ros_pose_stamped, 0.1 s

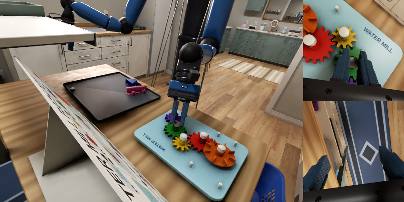R 488 -489 122, 17 -9 -98, -10 -99 7, 94. L 555 341 68, 52 26 -81, 45 -89 0, 19. Camera 938 516 377, -69 -51 -51, -64 76 9
right_pose: {position: {x: 0.4883, y: -0.4888, z: 0.1216}, orientation: {x: 0.995, y: -0.046, z: 0.085, w: 0.039}}
right_gripper: {position: 0.0940}
left_pose: {position: {x: 0.5551, y: 0.3411, z: 0.0685}, orientation: {x: -0.926, y: -0.222, z: -0.298, w: 0.071}}
left_gripper: {position: 0.0187}

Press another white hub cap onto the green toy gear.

right_pose: {position: {x: 0.4882, y: -0.4888, z: 0.1215}, orientation: {x: 0.995, y: -0.046, z: 0.086, w: 0.039}}
left_pose: {position: {x: 0.5562, y: 0.3408, z: 0.0702}, orientation: {x: -0.926, y: -0.222, z: -0.297, w: 0.071}}
left_gripper: {position: 0.0297}
